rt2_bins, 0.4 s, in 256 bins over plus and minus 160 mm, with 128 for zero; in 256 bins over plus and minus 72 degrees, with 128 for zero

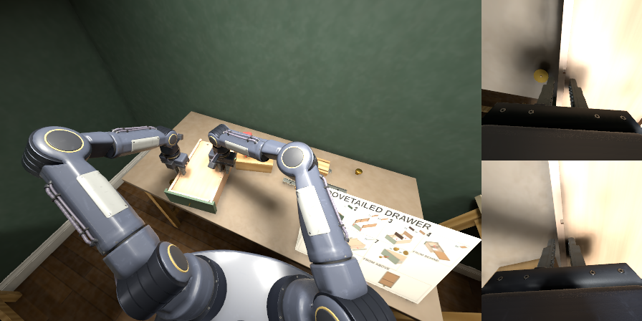R 522 176 896, 0 0 -100, 12 99 0, 23. L 480 378 896, -1 0 -100, -12 -99 0, 26. Base. Camera 49 16 1583, 62 11 -78, 17 -99 0

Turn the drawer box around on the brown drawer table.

0 127 128 139 128 128 128 195 127 128 139 128 128 128 195 128 128 128
